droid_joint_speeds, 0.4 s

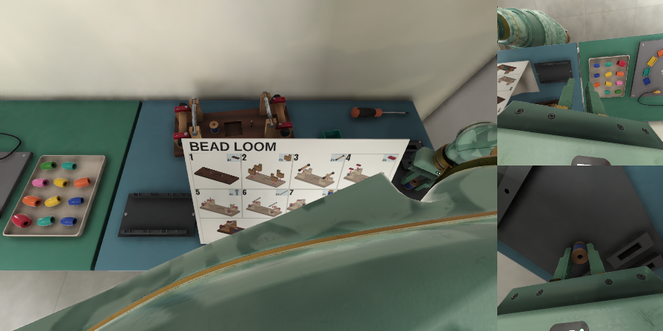R joints 53 104 -111 111 82 -35 -104, 136 -543 22, 0 1 -100, 80 60 0, 27. L joints 107 71 -92 125 144 -121 -125, 344 312 314, -7 0 -100, 66 75 -5, 22. Torso joints 425. Base. Head -23 63. Camera 97 -25 596, 42 -18 -89, -39 -92 0

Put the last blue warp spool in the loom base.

[0.08, -0.06, 0.32, 0.34, 0.16, -0.93, 0.30, 1.00, 0.00, 0.00, 0.00, 0.00, 0.00, 0.00, 0.00, 0.80, -0.001, 0.000, 0.000, 0.000, 0.00, 0.00]
